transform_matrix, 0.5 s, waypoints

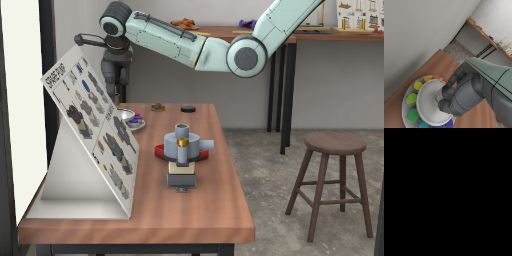R 705 -138 88, 1 0 -100, 18 -98 0, 22, tips 20 28 149, 21 83 151, 8 54 76, -13 51 67. Base. Camera 331 1424 466, 9 -96 -28, -100 -10 2
matrix: 0.984 0.175 0.013 0.705 0.175 -0.985 0.004 -0.138 0.013 -0.002 -1.000 0.088; gripper: 0.022; thumb: 0.020 0.028 0.149; index: 0.021 0.083 0.151; middle: 0.008 0.054 0.076; ring: -0.013 0.051 0.067
base: 0.000 0.000 0.000

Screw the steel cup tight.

matrix: 0.987 -0.158 0.001 0.703 -0.158 -0.987 -0.002 -0.137 0.001 0.002 -1.000 0.088; gripper: 0.006; thumb: 0.021 0.042 0.146; index: 0.022 0.068 0.147; ring: -0.013 0.051 0.068
